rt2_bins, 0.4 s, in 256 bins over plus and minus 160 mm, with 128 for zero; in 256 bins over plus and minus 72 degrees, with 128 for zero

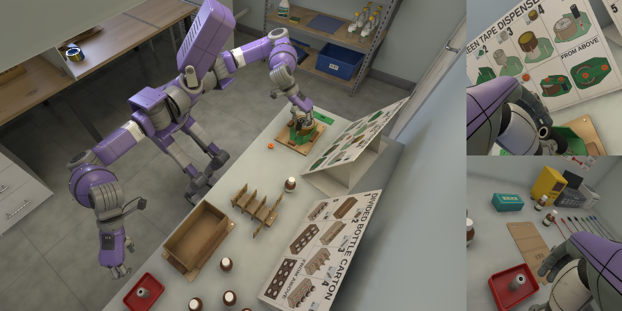R 419 -619 177, 0 0 -100, 57 -82 0, 40, tips 15 20 125, 23 74 125, 6 74 125, -10 40 66. L 548 195 140, 6 1 -100, -98 -17 -6, 18, tips 16 -32 123, 23 -64 124, 6 -65 125, -10 -42 56. Base. Camera 794 -569 935, -38 46 -81, 80 60 -3

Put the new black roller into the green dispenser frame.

0 128 128 128 128 128 128 150 128 128 128 128 128 128 128 128 128 128 128 128 128 128 114 128 128 139 247 128 128 128 128 128 128 128 128 128 128 128 128 128 128 128
